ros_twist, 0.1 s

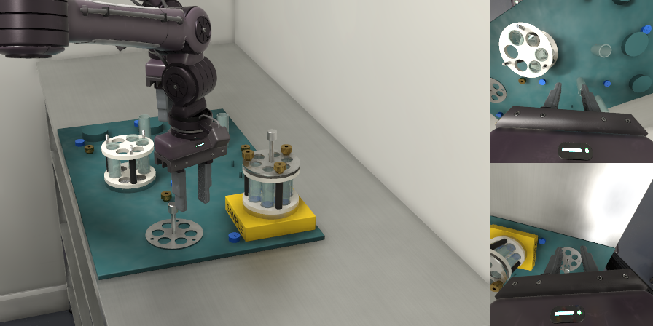R 451 -334 132, -1 0 -100, -94 -34 1, 35. L 500 47 132, 0 0 -100, 51 86 0, 39. Base. Camera 173 -1420 748, 29 85 -44, 95 -32 0

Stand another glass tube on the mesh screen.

right_twist: {linear: {x: 0.000, y: 0.000, z: 0.000}, angular: {x: 0.00, y: 0.00, z: 0.00}}
right_gripper: {position: 0.035}
left_twist: {linear: {x: 0.107, y: 0.041, z: -0.034}, angular: {x: 0.00, y: 0.00, z: 0.00}}
left_gripper: {position: 0.039}
cmd_vel: {linear: {x: 0.000, y: 0.000}, angular: {z: 0.00}}
